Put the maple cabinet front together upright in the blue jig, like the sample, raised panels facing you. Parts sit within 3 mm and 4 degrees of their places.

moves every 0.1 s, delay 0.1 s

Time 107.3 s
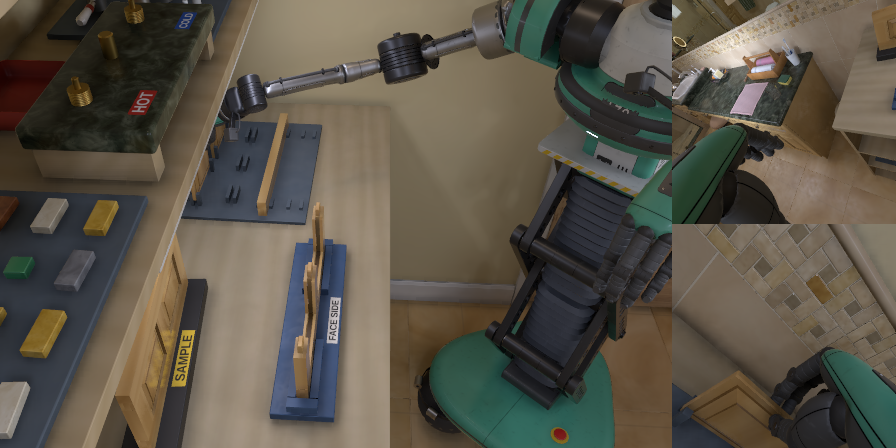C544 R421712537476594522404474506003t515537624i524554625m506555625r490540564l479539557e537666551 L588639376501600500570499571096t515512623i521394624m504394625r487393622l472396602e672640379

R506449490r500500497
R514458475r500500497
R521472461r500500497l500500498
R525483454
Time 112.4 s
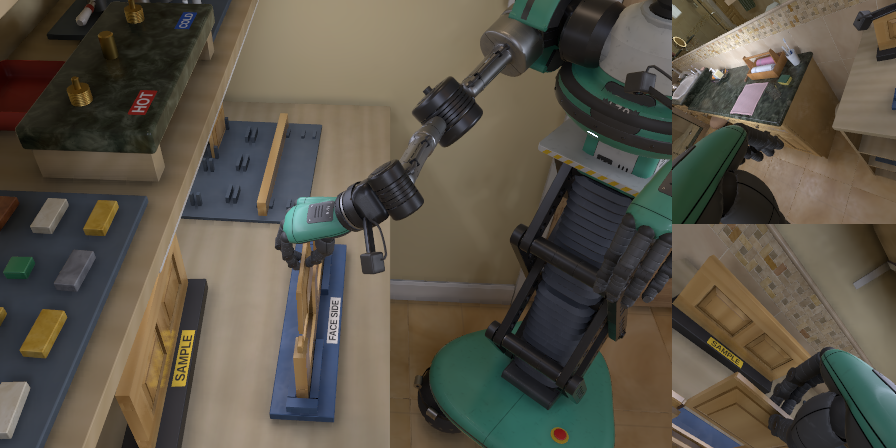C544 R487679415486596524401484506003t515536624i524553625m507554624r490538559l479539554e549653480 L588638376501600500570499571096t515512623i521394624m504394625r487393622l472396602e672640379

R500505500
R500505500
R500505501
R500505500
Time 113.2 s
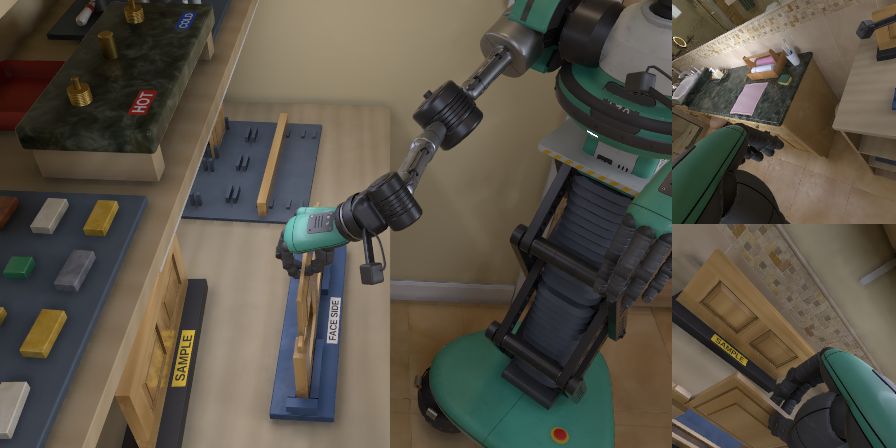C544 R487684415486596524401484506003t515536624i524553625m507554624r490538559l479539554e550655480 L588639376501600500570499571096t515512623i521394624m504394625r487393622l472396602e672640379

hold
hold
R500504500
R500512500
R500521500
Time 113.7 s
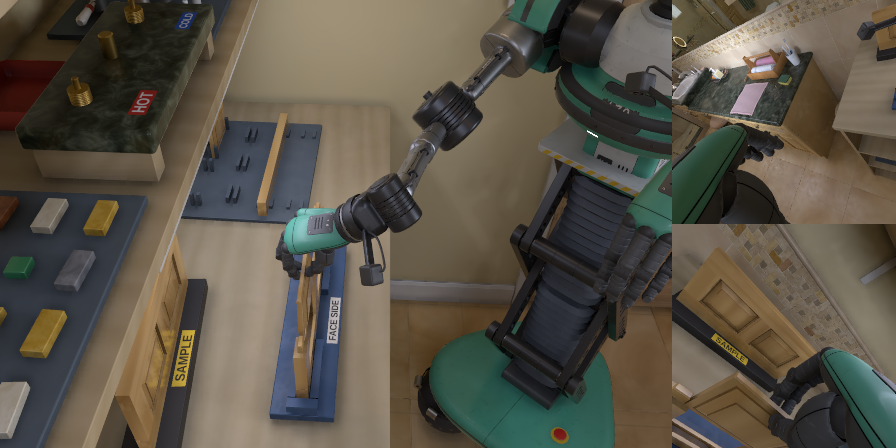C544 R487685415486596524401484506003t515536624i524553625m507554624r490538559l479539554e550656480 L588639376501600500570499571096t515512623i521394624m504394625r487393622l472396602e672640379

R499528500
R499531500
R499530500
R500527500
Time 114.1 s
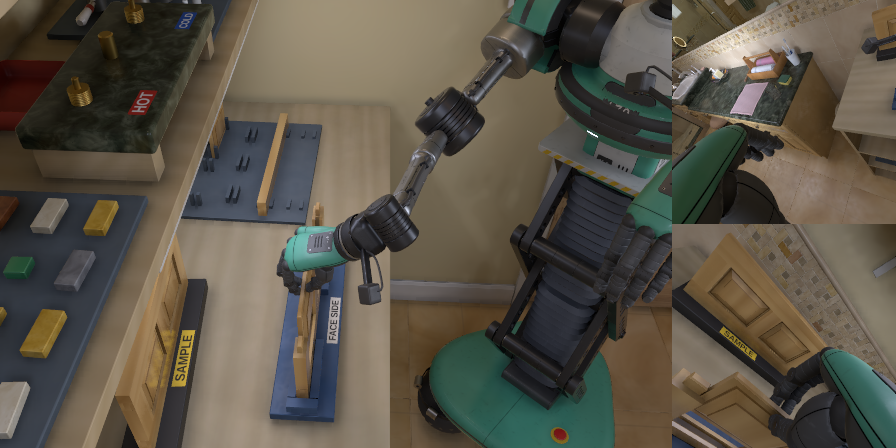C544 R487696415486596524401484506003t515536624i524553625m507554624r490538559l479539554e551659480 L588639376501600500570499571096t515512623i521394624m504394625r487393622l472396602e672640379

R500523501
R500517500
R500512500
R500508500
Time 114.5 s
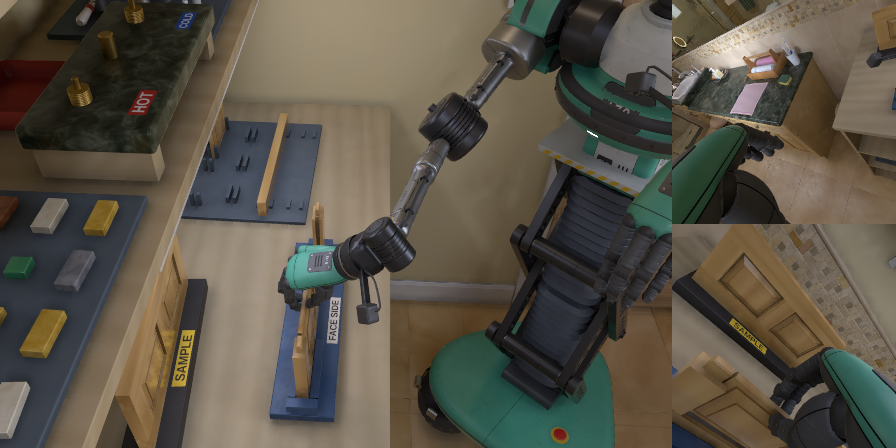C544 R487705415486596524401484506003t515536624i524553625m507554624r490538559l479539554e553661480 L588639376501600500570499571096t515512623i521394624m504394625r487393622l472396602e672640379

R500505501
R500503500
hold
hold
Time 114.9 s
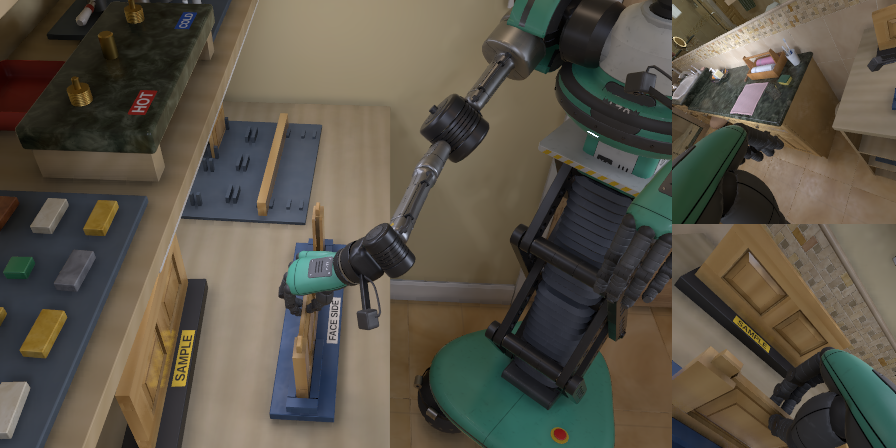C544 R487708415486596524401484506003t515536624i524553625m507554624r490538559l479539554e554662480 L588639376501600500570499571096t515512623i521394624m504394625r487393622l472396602e672640379

hold
R500500501t501510497i499495498m499496498
Rt500501500i500499500m500499500
Rt500499500i500501500m500501500
R499500500t500499500i500502500m500502500
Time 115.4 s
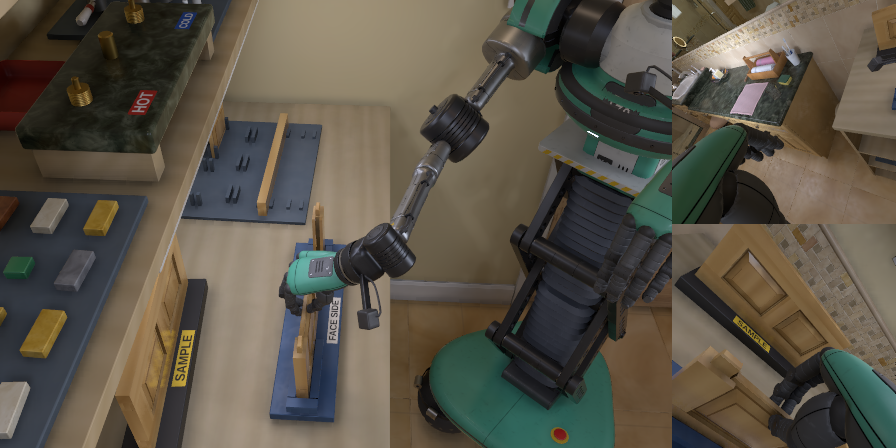C544 R487708415486596524401484506004t515536624i524554625m507555625r490538559l479539554e553662480 L588639376501600500570499571096t515512623i521394624m504394625r487393622l472396602e672640379

Rt500498500i500502500m500502500
R500497500t500498500i500503500m500503500
R500484502t500492500i500510500m500509500r500500502l500500502
R498471507t500492500i500511500m500510500r500501505
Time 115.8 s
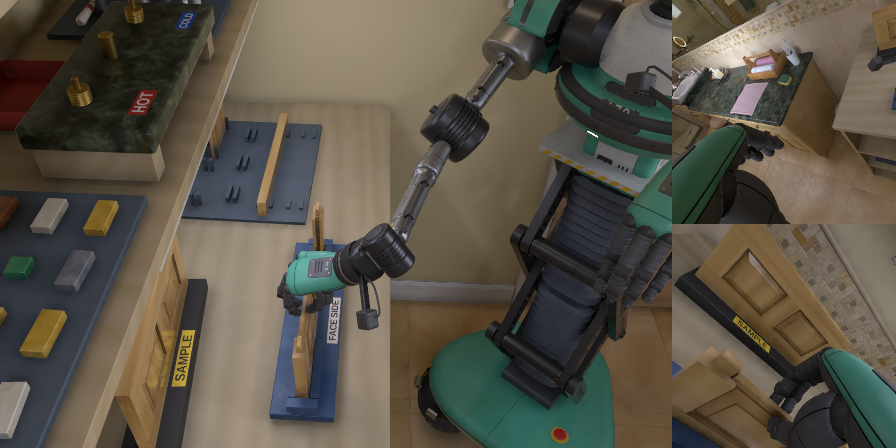C544 R487708415486596524401484506009t515533624i524556625m507557625r490538559l479539554e553662480 L588639376501600500570499571096t515512623i521394624m504394625r487393622l472396602e672640379

R492468523l500501504
R486474539501500500500t500498500l500500503
R481480551r500500502l500500503
R480483553501501500500i499500500r500500502
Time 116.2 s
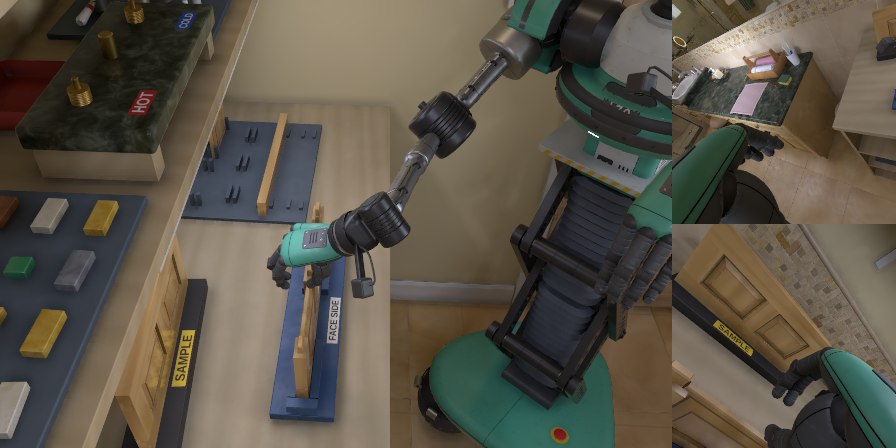C544 R484697423485596524402484506026t515526624i524567625m507567625r490539563l479539557e548665488 L588639375501600500570499571096t515512623i521394624m504394625r487393622l472396602e672640379

R480487554502501501500r500501501
R481490553r500501501l500500501
R481493554e487507546
R480495555501500500500e489504546
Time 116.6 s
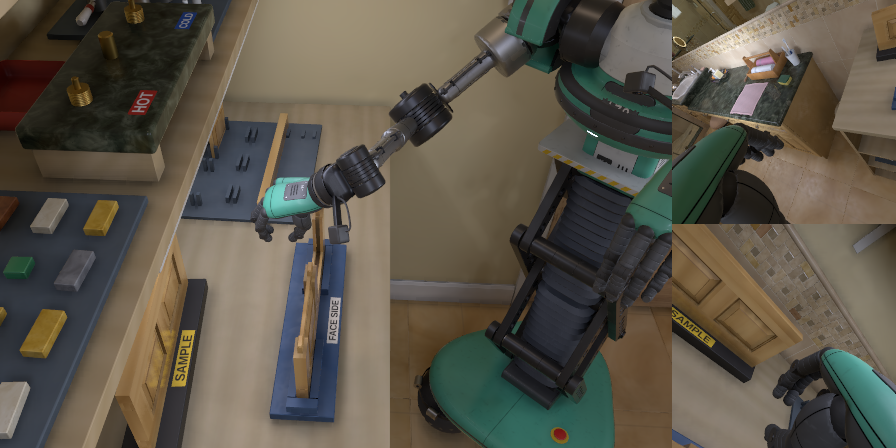C544 R475691445484595526402482506026t515526624i523567625m507567625r491540565l479539559e541671506 L588639376501600500570499571096t515512623i521394624m504394625r487393622l472396602e672640379

R479498556501501501500e492503545
R479501555502501501500e495503544
R480504555
R480506554
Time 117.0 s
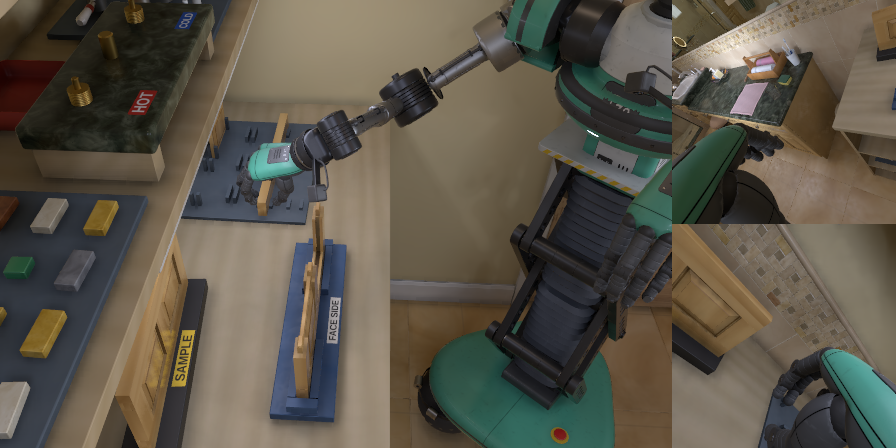C544 R468689464483595527402481506026t515526624i523567625m507567625r491540565l479539559e537672524 L588638376501600500570499571096t515512623i521394624m504394625r487393622l472396602e672640379

R480507555501500501500
R480508555
R481509555501501501500
R481510554501501501500
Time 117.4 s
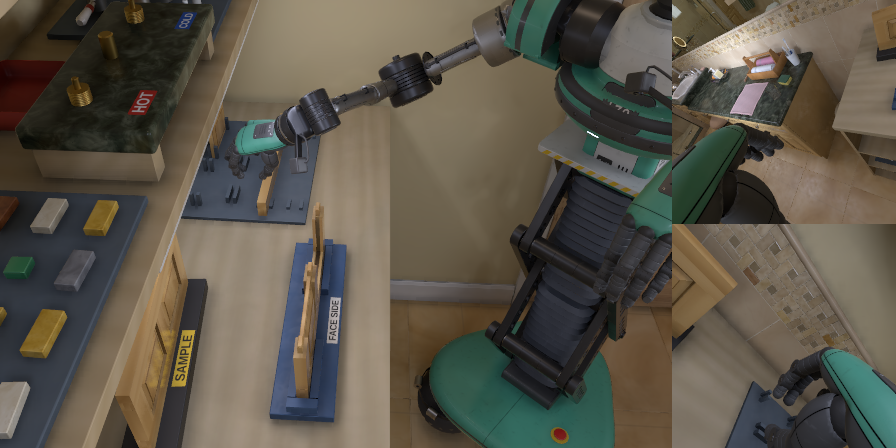C544 R460692486482594529402480506026t515526624i523567625m507567625r491540565l479539559e538672542 L588639376501600500570499571096t515512623i521394624m504394625r487393622l472396602e672640379

R480510554e507489537
R480510554501500501500e507487536
R480510555501501501500e507486533
R481511554501501501500
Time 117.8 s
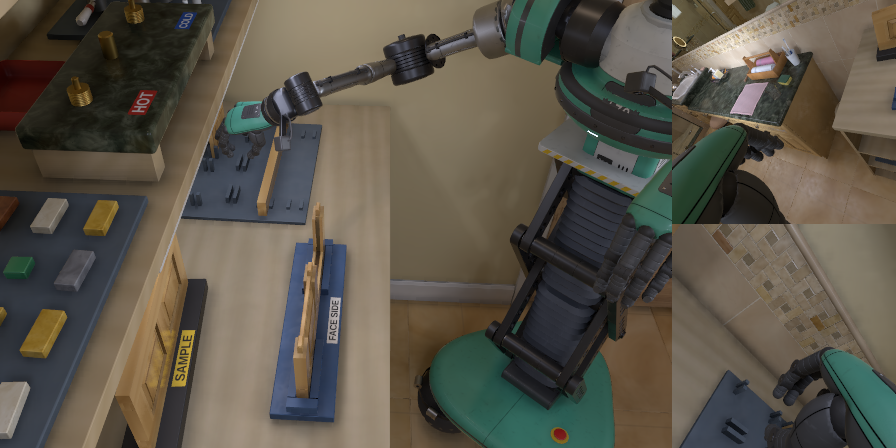C544 R451696511481594530402479506026t515526624i523567625m507567625r491540565l479539559e541668557 L588638376501600500570499571096t515512623i521394624m504394625r487393622l472396602e672640379

R480509554501501501500
R481510554501500501500
R481510555501500501500
R481510555502500502500
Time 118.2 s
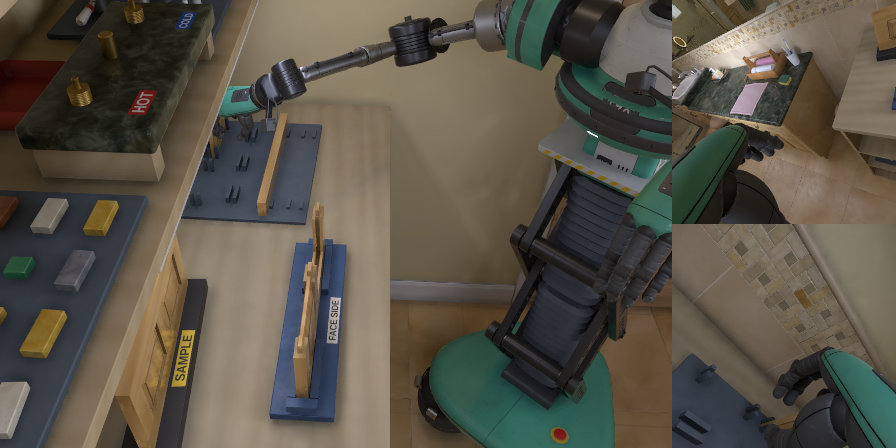C544 R442700533481593531403478506026t515526624i523567625m507567625r491540565l479539559e544664567 L588639376501600500570499571096t515512623i521394624m504394625r487393622l472396602e672640379

R480509554
R480510554501501501500
R481510553501501501500
R481510552
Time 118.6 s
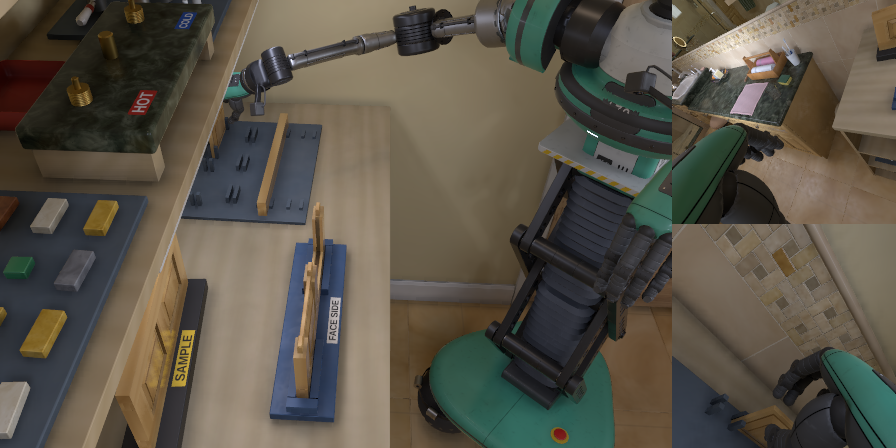C544 R434704555480592533403476506026t515526624i523567625m507567625r491540565l479539559e545661572 L588638376501600500570499571096t515512623i521394624m504394625r487393622l472396602e672640379

R483509548501500501500
R485508543501500501500
R488507534
R490505525501500501500
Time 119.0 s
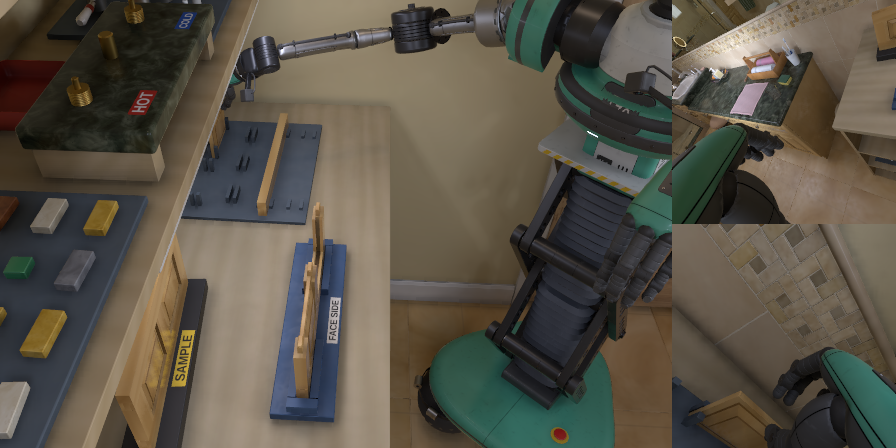C544 R427708575479592534403476506026t515526624i523567625m507567625r491540565l479539559e544660571 L588638376501600500570499571096t515512623i521394624m504394625r487393622l472396602e672640379

R494503514
R498501505
hold
hold
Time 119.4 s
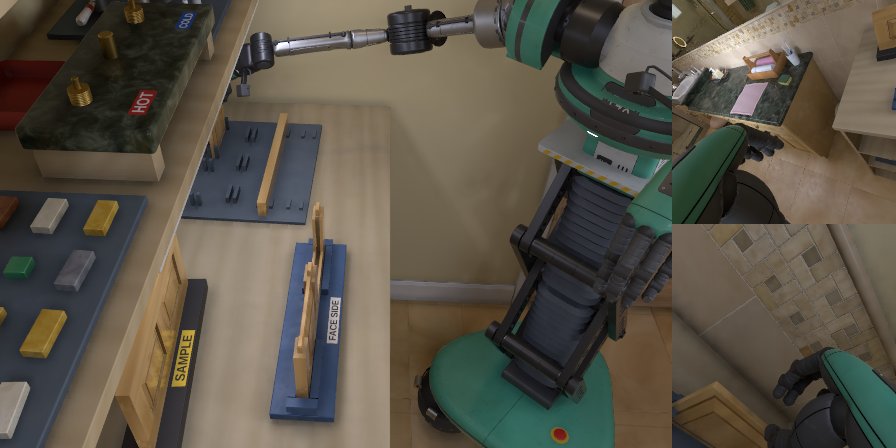C544 R424709582478591535403475506026t515526624i523567625m507567625r491540565l479539559e542659568 L588639376501600500570499571096t515512623i521394624m504394625r487393622l472396602e672640379

R502504499t500505500i500496500m499496500
R503509498
R502514498i500496500m500496500
R501515499500500501500t500504500i500496500m500496500
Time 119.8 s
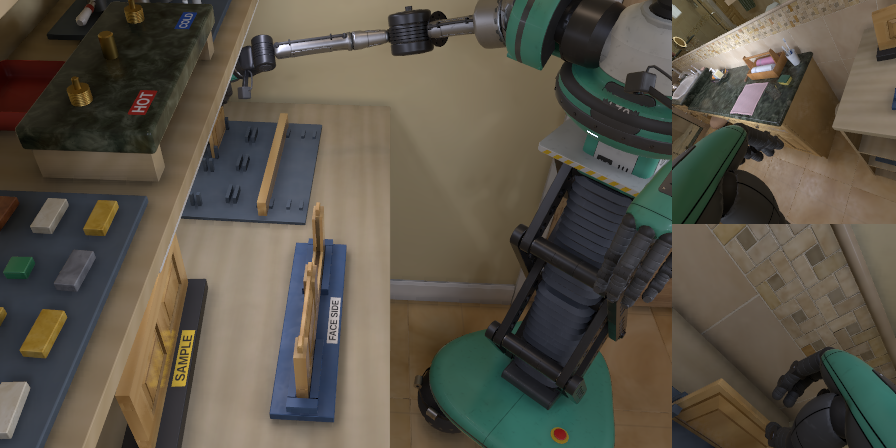C544 R425710582478591535403475506022t515528624i523565625m506565625r491540565l479539559e542660568 L588638376501600500570499571096t515512623i521394624m504394625r487393622l472396602e672640379

R500514500t500504500i500496500m500496500
R500511500t500504500i500496500m500496500
R500505500t500504500i500495500m500496500
Rt500504500i500496500m500496500
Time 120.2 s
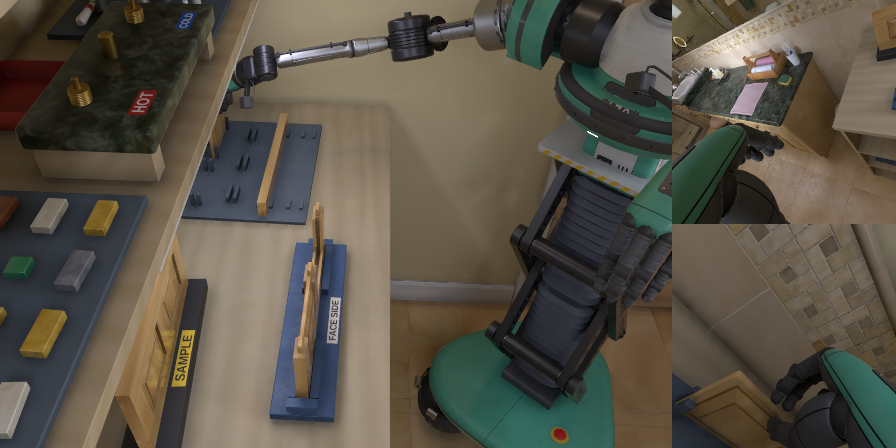C544 R425716581478591535404474506011t515534624i523560625m506560625r491540565l479539559e542662566 L588639376501600500570499571096t515512623i521394624m504394625r487393622l472396602e672640379

R500500500t500504500i500495500m500496500
Rt500499500i500495500m500501500
Rt500501500i500499500m500499500
Rt501509497i499497498m500496498l500500499
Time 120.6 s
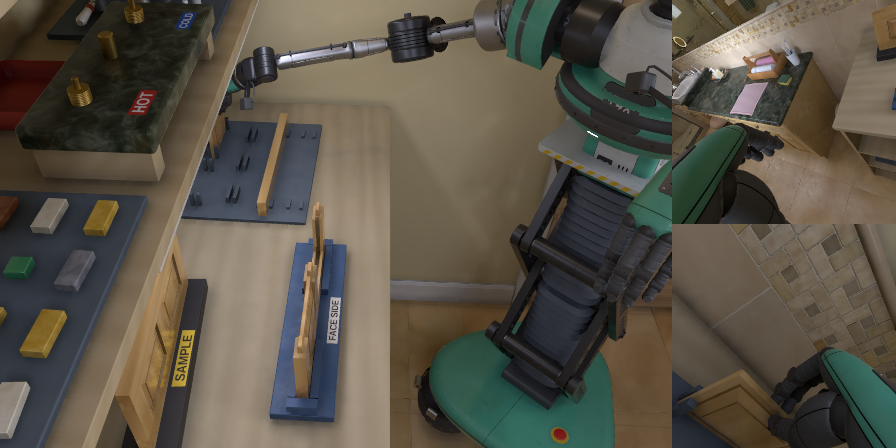C544 R425717581477591535404474506006t515535625i524555626m506557625r491540565l479539559e542663566 L588638376501600500570499571096t515512623i521394624m504394625r487393622l472396602e672640379

Rt502518494i498494497m500493497r500500497l501500497
Rt502521492i498491496m499491496
hold
Rm499490496r500500497l501501497
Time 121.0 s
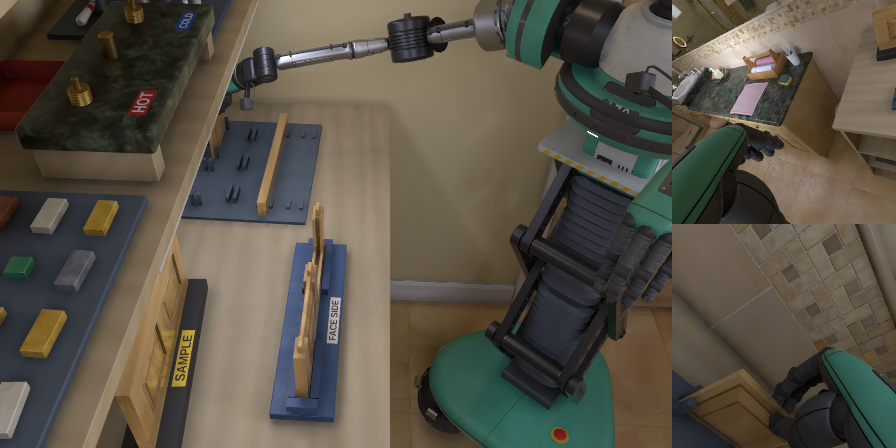C544 R425717581478591535404474506003t515538624i523555625m507557625r491540563l479539557e542663566 L588639376501600500570499571096t515512623i521394624m504394625r487393622l472396602e672640379

hold
R500491500i498491496r500500497
R500477500r499500497l500500498e502488512
R501460500
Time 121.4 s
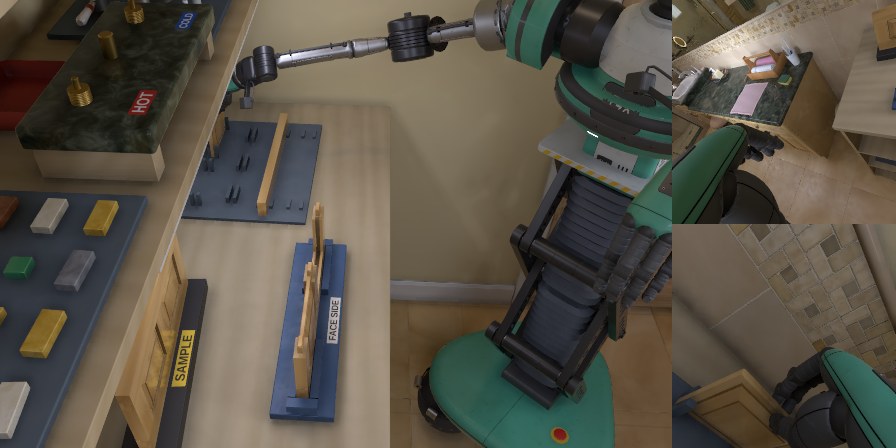C544 R425715581478591535404474506003t515538624i523555625m506556625r491540560l480540554e542662566 L588639376501600500570499571096t515512623i521394624m504394625r487393622l472396602e672640379

R502448499
R507448489t503519493m499491495r500501498l500501498
R514459474
R521474459
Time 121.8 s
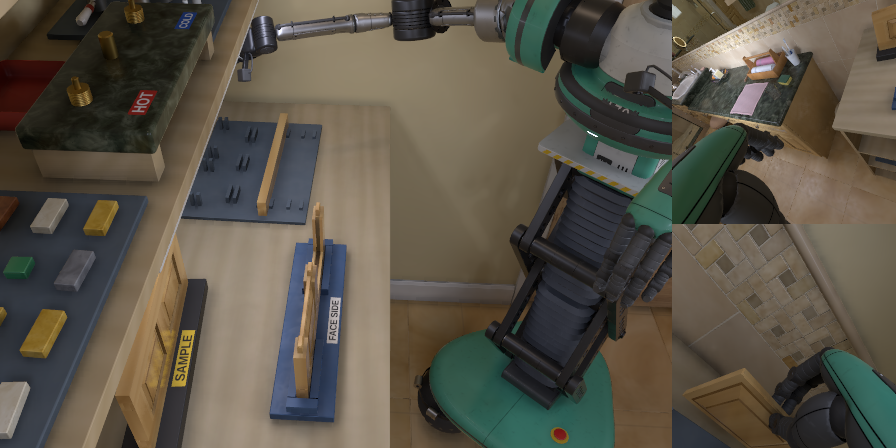C544 R426696578477591535404474506003t515537624i523555625m506555625r490540558l479540552e544654574 L588638376501600500570499571096t515512623i521394624m504394625r487393622l472396602e672640379

R524484452
R526490449r500502499l500501499
R526493448
R526493448
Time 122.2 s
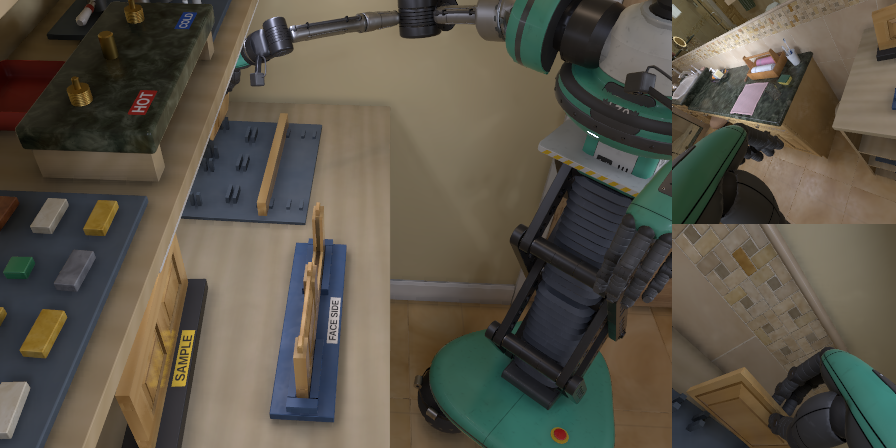C544 R435690562477591535404473506002t515537624i523555625m505555624r490541557l479541551e547654578 L588639376501600500570499571096t515512623i521394624m504394625r487393622l472396602e672640379

R526493447
R527493447e493495494
R526492447e490492492
R526491448
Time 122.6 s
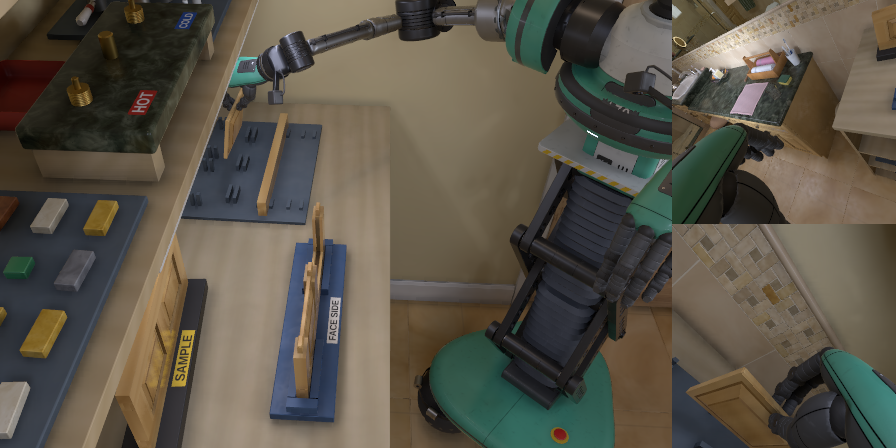C544 R446688541477591535404474506002t515537624i523555625m505555624r490542556l478542551e546655577 L588638376501600500570499571096t515512623i521394624m504394625r487393622l472396602e672640379

R526493448t501519492i499491497m500493497r499501500
R526493447
R526493447
R526492446499499499500
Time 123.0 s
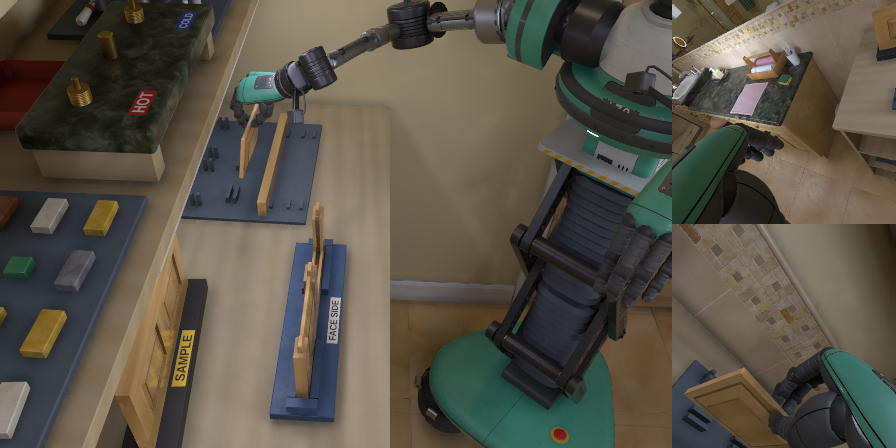C544 R458685517477591535404474506002t515538624i524555625m506555625r490543556l478542551e542656570 L588639376501600500570499571096t515512623i521394624m504394625r487393622l472396602e672640379

R527492446
R527492447
R526492448
R526492448
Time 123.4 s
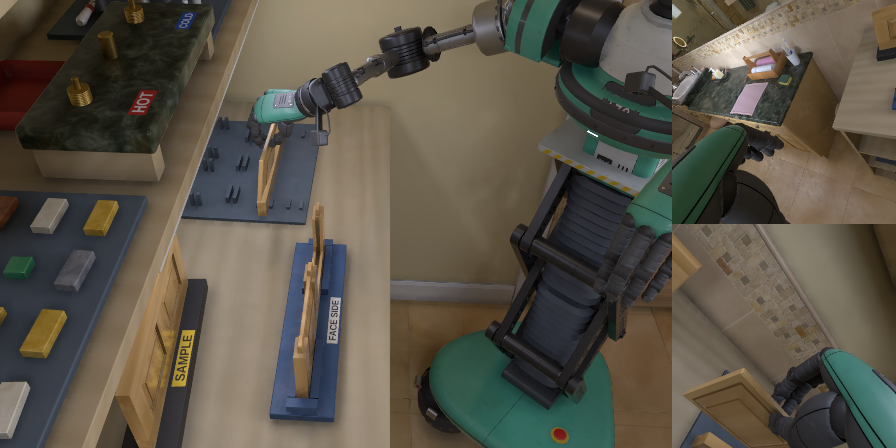C544 R467682499478591534404474506002t515537624i524555625m506555625r490543556l478542551e538665555 L588639376501600500570499571096t515512623i521394624m504394625r487393622l472396602e672640379

R526493448
R526493448500499500500
R526493448
R525493450e514521441
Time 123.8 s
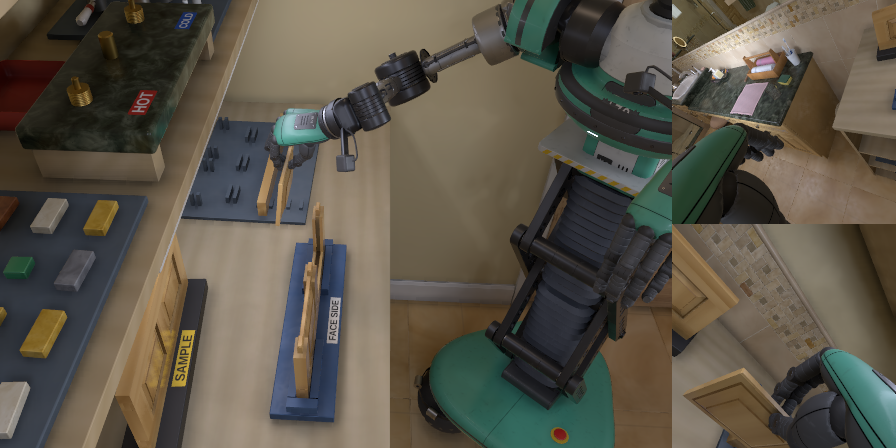C544 R479679475477591534404474505002t515537624i524555625m506555625r490543556l478542551e536669536 L588639376501600500570499571096t515512623i521394624m504394625r487393622l472396602e672640379

R524494455e528530435
R521496463e530525444
R516496470e522511460
R510497480e513504475
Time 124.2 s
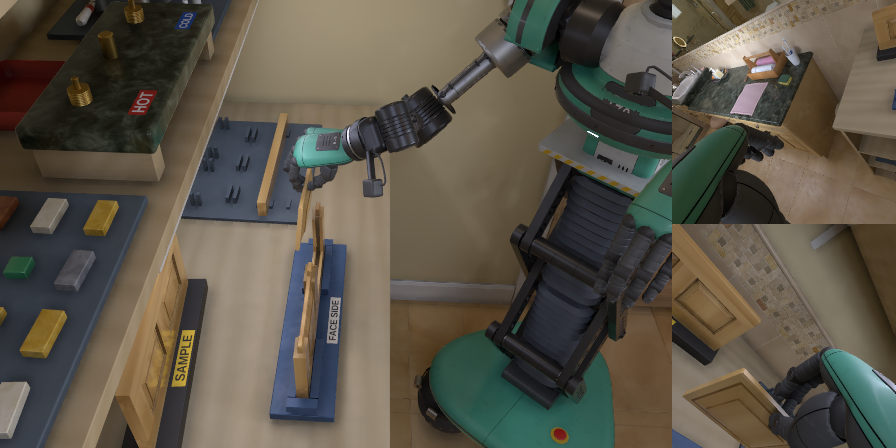C544 R487677459478592533403475506002t515538624i524555625m506555625r490543556l478542551e544678513 L588639376501600500570499571096t515512623i521394624m504394625r487393622l472396602e672640379

hold
R501500499
hold
hold
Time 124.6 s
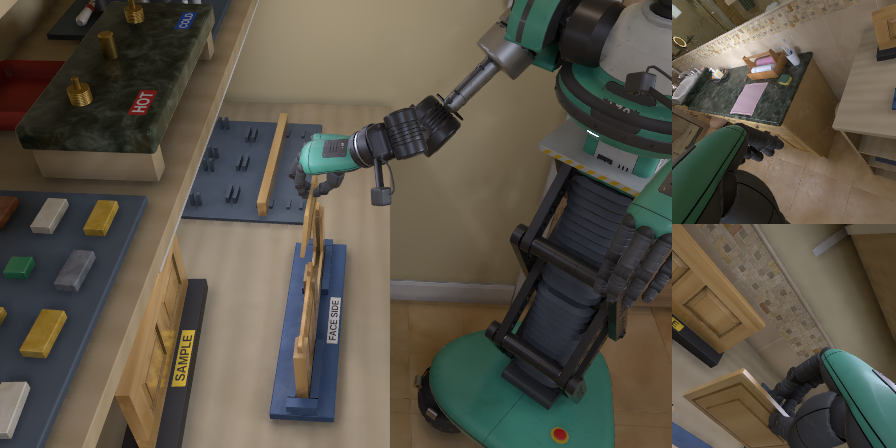C544 R490676454477591534404474506002t515538624i524555625m506555625r490543556l478542551e547679507 L588639376501600500570499571096t515512623i521394624m504394625r487393622l472396602e672640379

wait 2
Rt500519493r500498501l501499502
hold
Rr500498501l501499502
Rr500498501l501499502
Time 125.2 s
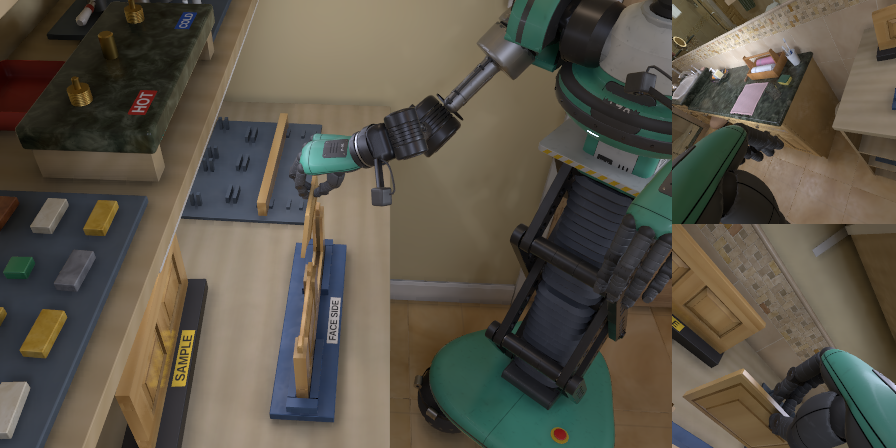C544 R490676454477591534404474506003t515537624i524555625m506555625r490541557l479541552e547679507 L588639376501600500570499571096t515512623i521394624m504394625r487393622l472396602e672640379

Rr500498501
Rt501519492r500498501l501499501
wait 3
R500499501500499496500e503501495
R499500501500499490500e509502485
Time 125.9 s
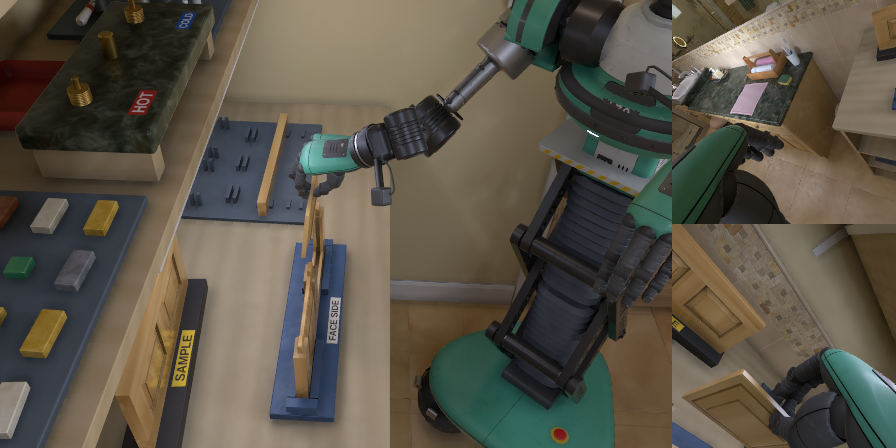C544 R490676454478591534403474505002t515537624i524555625m506555625r490539559l479539554e547679507 L588639376501600500570499571096t515512623i521394624m504394625r487393622l472396602e672640379

R500502501500499489500e511503483
R500503500
R500503500
R500504501500500500500
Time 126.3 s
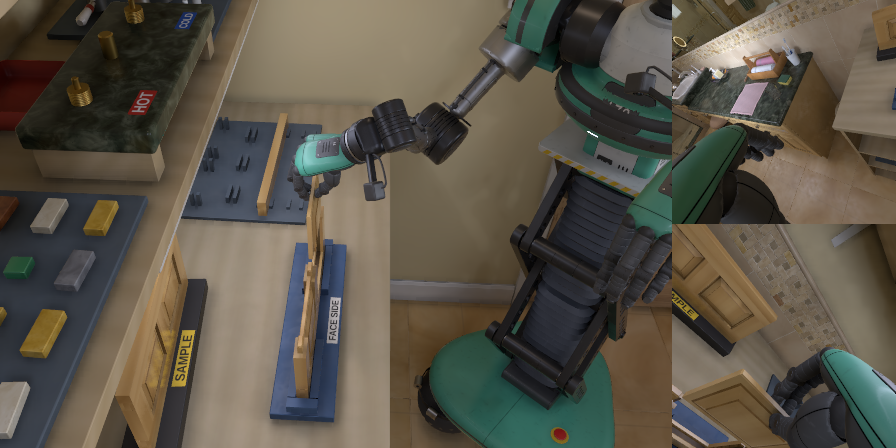C544 R490677454488593534401485504002t515537624i524555625m506555625r490539559l479539554e550680502 L588639376501600500570499571096t515512623i521394624m504394625r487393622l472396602e672640379

R500505501
R500505500
R500505500
R501505500
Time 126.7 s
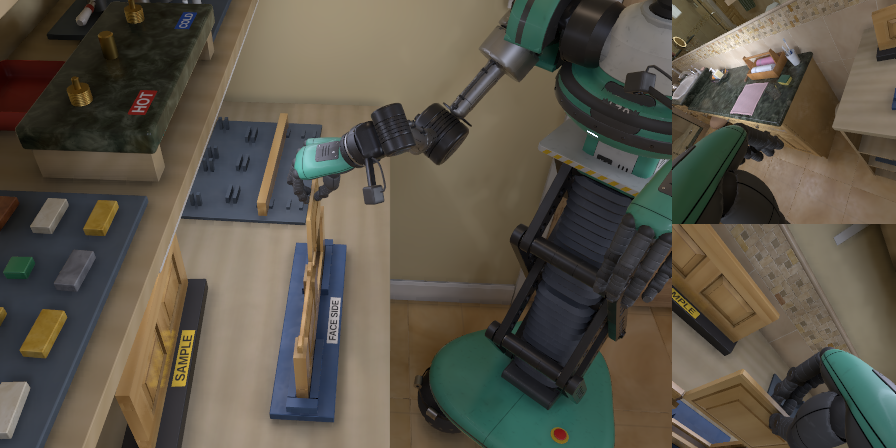C544 R490679455488593534401485504002t515537624i524555625m506555625r490539559l479539554e551681502 L588638376501600500570499571096t515512623i521394624m504394625r487393622l472396602e672640379

R501505500
R500505500
R500506500
R500506501
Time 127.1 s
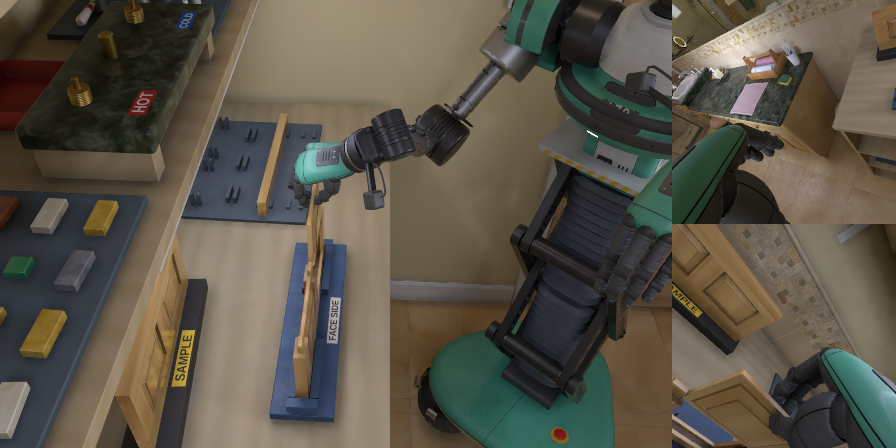C544 R490682455488593534401485504002t515537624i524555625m506555625r490539559l479539554e552682503 L588639376501600500570499571096t515512623i521394624m504394625r487393622l472396602e672640379

R500505500
R500505500
R500504500
hold
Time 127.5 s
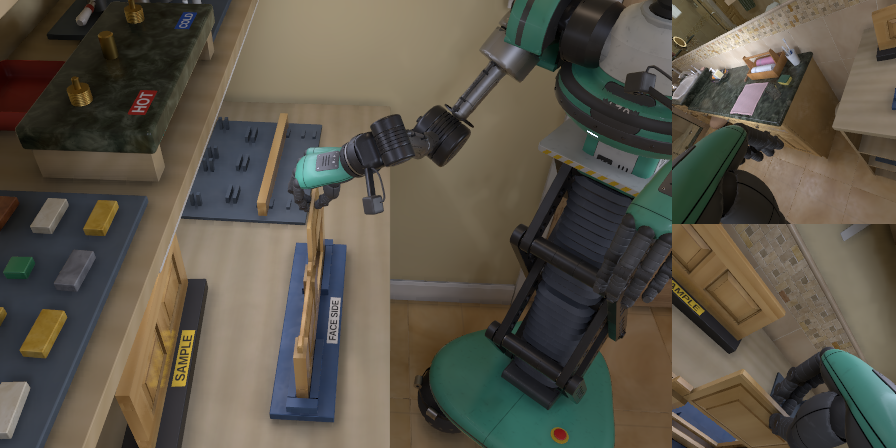C544 R490684455488593534401485504002t515537624i524555625m506555625r490539559l479539554e552683504 L588639376501600500570499571096t515512623i521394624m504394625r487393622l472396602e672640379

hold
hold
R501504500
R500512501
R500522501
